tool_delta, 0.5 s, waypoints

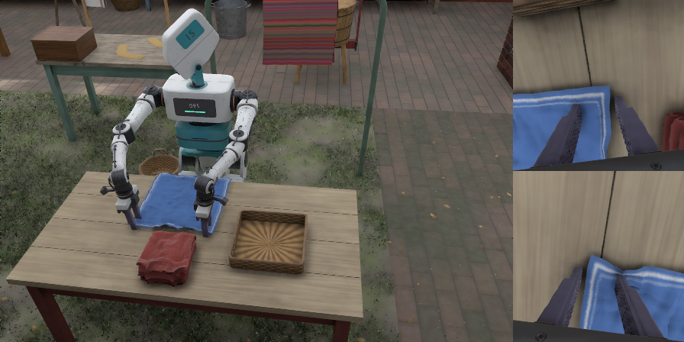R -562 1312 1383, 6 100 4, 15 -5 99, 47. L -247 1311 1331, -5 100 6, -14 5 -99, 47. Base. Camera 2106, -2 60 80, 100 3 0

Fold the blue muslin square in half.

R500500501500499500488 L499499502500500501484 B500500500
